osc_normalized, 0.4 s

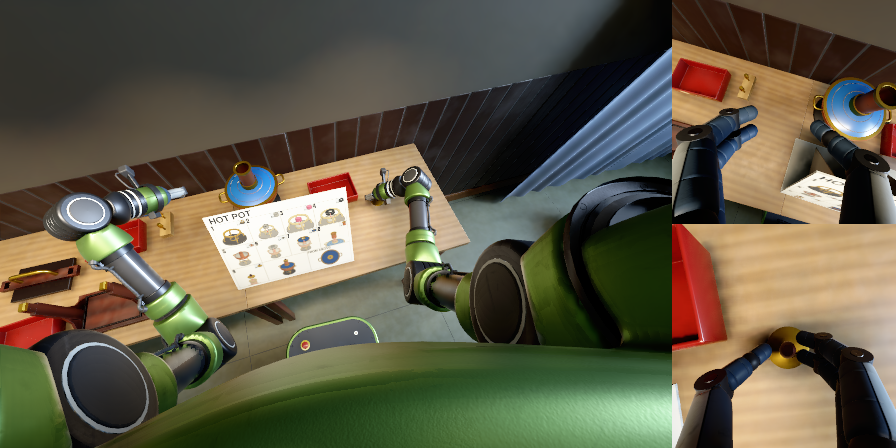R 595 -294 36, 39 -1 -92, -2 -100 0, 27, tips 0 -22 145, 12 22 147, -12 21 147. L 542 351 322, 55 15 -82, 27 -96 0, 58, tips 0 38 146, 12 -37 147, -12 -37 147. Base. Camera 95 -13 907, 43 -10 -90, -22 -98 0

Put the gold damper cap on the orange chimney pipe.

[0.000, 0.000, 0.000, 0.000, 0.000, 0.000, 0.83, 0.000, 0.032, 0.000, 0.000, -0.031, 0.000, 0.000, -0.031, 0.000, 0.000, 0.000, 0.000, 0.000, 0.000, 0.000, 0.09, 0.000, 0.000, 0.000, 0.000, 0.000, 0.000, 0.000, 0.000, 0.000, 0.000, 0.000, 0.000]
